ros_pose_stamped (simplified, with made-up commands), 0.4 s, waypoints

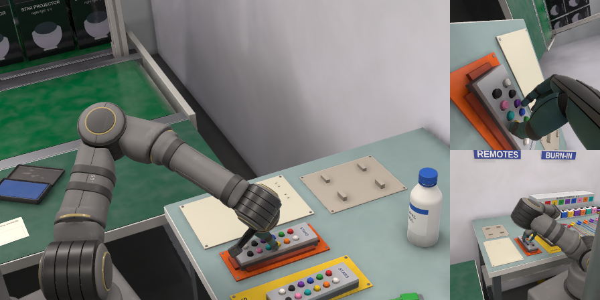R 439 0 33, 38 -6 -92, 18 98 1, 18, tips 11 18 104, 12 61 105, 5 37 62. Base. Camera -159 -921 965, 41 73 -55, 84 -53 -8
pose: {position: {x: 0.4393, y: 0.0005, z: 0.0333}, orientation: {x: 0.087, y: 0.976, z: -0.014, w: 0.198}}
gripper: {position: 0.0181}
thumb: {thumb_x: 0.0106, thumb_y: 0.0183, thumb_z: 0.1041}
index: {index_x: 0.0118, index_y: 0.0609, index_z: 0.1050}
middle: {middle_x: 0.0055, middle_y: 0.0371, middle_z: 0.0620}
base: {forward: 0.0000, left: 0.0000, turn_left: 0.000}

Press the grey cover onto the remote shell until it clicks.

pose: {position: {x: 0.4411, y: -0.0003, z: 0.0584}, orientation: {x: 0.085, y: 0.977, z: -0.018, w: 0.194}}
gripper: {position: 0.0607}
thumb: {thumb_x: 0.0156, thumb_y: -0.0084, thumb_z: 0.1040}
index: {index_x: 0.0166, index_y: 0.0917, index_z: 0.1031}
middle: {middle_x: 0.0046, middle_y: 0.0369, middle_z: 0.0620}
base: {forward: 0.0001, left: 0.0000, turn_left: 0.000}
